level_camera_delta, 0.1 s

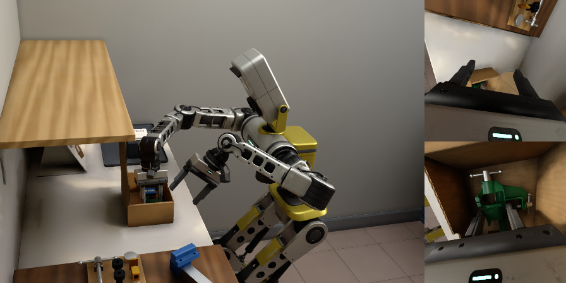R -154 946 1473, 6 99 -16, -94 0 -33, 47. L -32 780 1270, -60 79 -15, -76 -62 -20, 85. Base. Camera 1779, 3 43 90, 100 -7 0

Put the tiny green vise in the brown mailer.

R500499500499500500492 L500500500 B500500500
